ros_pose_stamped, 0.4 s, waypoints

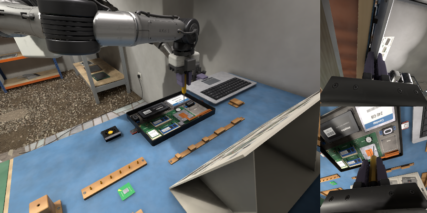R 575 -98 141, 1 0 -100, 76 65 1, 16. L 639 231 12, 75 -66 0, 0 0 100, 5. Base. Camera 659 -672 406, -26 80 -54, 96 26 -7
right_pose: {position: {x: 0.5747, y: -0.0980, z: 0.1413}, orientation: {x: 0.417, y: 0.909, z: 0.002, w: 0.003}}
right_gripper: {position: 0.0161}
left_pose: {position: {x: 0.6390, y: 0.2309, z: 0.0123}, orientation: {x: 0.645, y: 0.293, z: 0.293, w: 0.642}}
left_gripper: {position: 0.0046}
base: {forward: 0.0000, left: 0.0000, turn_left: 0.000}

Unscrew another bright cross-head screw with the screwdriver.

right_pose: {position: {x: 0.5780, y: -0.0971, z: 0.1411}, orientation: {x: 0.797, y: 0.604, z: 0.003, w: 0.000}}
right_gripper: {position: 0.0000}
left_pose: {position: {x: 0.6392, y: 0.2310, z: 0.0124}, orientation: {x: 0.644, y: 0.291, z: 0.294, w: 0.644}}
left_gripper: {position: 0.0000}
base: {forward: -0.0001, left: 0.0001, turn_left: 0.000}
